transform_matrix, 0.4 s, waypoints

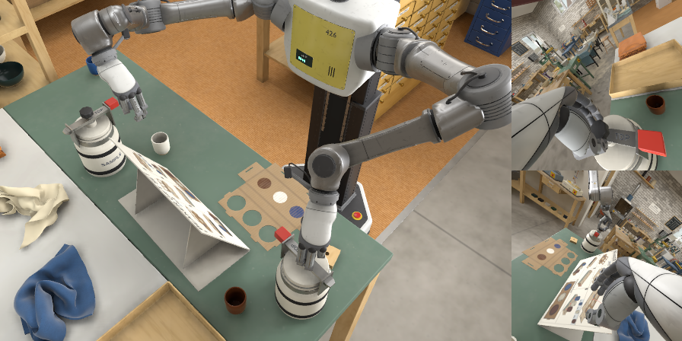R 650 -243 1184, 0 1 -100, 18 98 1, 35, tips 14 26 134, 25 77 136, 7 76 136, -11 43 71. L 655 360 1100, -1 1 -100, -88 -48 1, 32, tips 14 -25 134, 26 -72 135, 7 -74 135, -11 -46 60. Base. Camera 1134 615 2046, -48 -42 -77, -65 76 0
right matrix: -0.984 0.179 -0.002 0.650 0.179 0.984 0.008 -0.243 0.003 0.007 -1.000 1.184; gripper: 0.035; thumb: 0.014 0.026 0.134; index: 0.025 0.077 0.136; middle: 0.007 0.076 0.136; ring: -0.011 0.043 0.071
left matrix: 0.475 -0.880 -0.014 0.655 -0.880 -0.476 0.014 0.360 -0.020 0.006 -1.000 1.100; gripper: 0.032; thumb: 0.014 -0.025 0.134; index: 0.026 -0.072 0.135; middle: 0.007 -0.074 0.135; ring: -0.011 -0.046 0.060
base: 0.000 0.000 0.000

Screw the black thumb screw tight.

right matrix: -0.984 0.179 -0.002 0.651 0.179 0.984 0.006 -0.243 0.003 0.006 -1.000 1.184; thumb: 0.014 0.025 0.134; index: 0.026 0.077 0.136; ring: -0.011 0.044 0.071
left matrix: -0.291 -0.957 -0.007 0.653 -0.957 0.291 0.012 0.363 -0.009 0.010 -1.000 1.100; gripper: 0.017; thumb: 0.015 -0.042 0.131; index: 0.025 -0.064 0.133; middle: 0.007 -0.065 0.133
